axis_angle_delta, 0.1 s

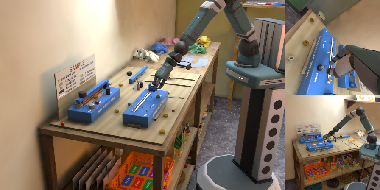R 626 57 126, 16 -27 -95, 88 47 2, 5, tips 15 32 124, 16 61 125, 7 44 73. Base. Camera 1187 1494 701, -29 -88 -37, -95 31 1

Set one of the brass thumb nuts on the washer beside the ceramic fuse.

position: 0.0 -0.1 0.4; rotation: -0.52 0.69 -0.50 0.1; gripper: 0.5; thumb: 0.0 0.0 0.0; index: 0.0 0.0 0.0; middle: 0.0 0.0 0.1
